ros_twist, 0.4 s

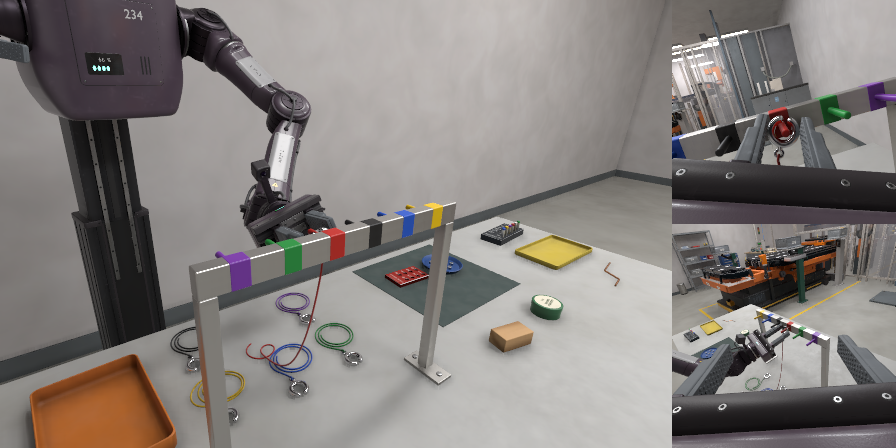R 428 -264 504, 76 63 -17, 63 -77 -4, 110. L 702 -9 302, 91 -34 22, -26 -91 -33, 33. Camera 1031 -334 492, -62 69 -36, 74 68 3

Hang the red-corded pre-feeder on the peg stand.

right_twist: {linear: {x: 0.000, y: 0.000, z: 0.000}, angular: {x: 0.00, y: 0.00, z: 0.00}}
right_gripper: {position: 0.110}
left_twist: {linear: {x: 0.000, y: -0.001, z: 0.002}, angular: {x: 0.00, y: 0.00, z: 0.00}}
left_gripper: {position: 0.064}
